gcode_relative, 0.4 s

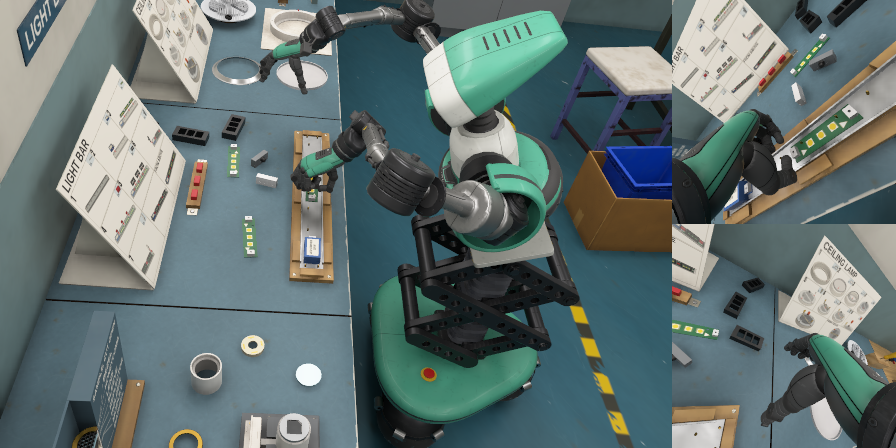R 563 -297 922, -1 0 -100, 92 -38 -1, 96, tips 15 -12 123, 21 106 124, 4 106 125, -13 107 122, -28 104 102. L 476 10 822, 1 14 -99, -100 2 -1, 10, tips 18 -29 106, 17 -65 108, 6 -43 72, -10 -40 63, -22 -39 57. Base. Camera 569 1169 1852, -10 -71 -69, -99 2 12

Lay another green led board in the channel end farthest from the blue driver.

T1 G91 G1 X-0.3 Y-2.0 Z0.1
T2 G91 G1 X1.1 Y-0.4 Z2.6 A0.0 B0.0 C0.0 S12.5
T2 M100 (thumb) -0.9 2.0 0.0
T2 M100 (index) 0.3 -2.2 -0.9
T2 M100 (ring) 0.0 -0.5 2.4
T2 M100 (little) -0.4 0.3 2.0
